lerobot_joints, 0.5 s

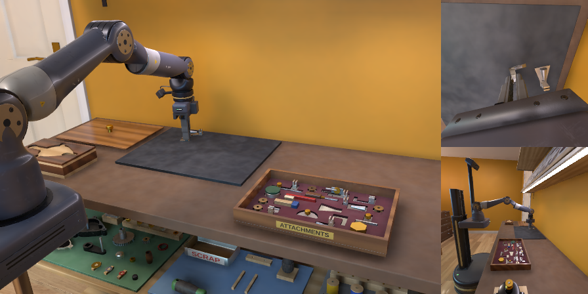R joints -1 82 25 0 73 74, 731 12 30, 0 0 -100, 95 30 0, 9. Torso joints 528. Base. Camera -374 -692 515, 82 43 -38, 44 -89 -6
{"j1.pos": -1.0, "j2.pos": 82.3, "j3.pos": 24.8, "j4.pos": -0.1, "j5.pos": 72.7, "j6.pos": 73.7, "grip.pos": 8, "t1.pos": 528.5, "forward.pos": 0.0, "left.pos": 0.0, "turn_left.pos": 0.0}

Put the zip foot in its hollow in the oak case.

{"j1.pos": -1.0, "j2.pos": 81.3, "j3.pos": 24.7, "j4.pos": -0.2, "j5.pos": 73.9, "j6.pos": 73.6, "grip.pos": 6, "t1.pos": 528.5, "forward.pos": 0.0, "left.pos": 0.1, "turn_left.pos": 0.0}
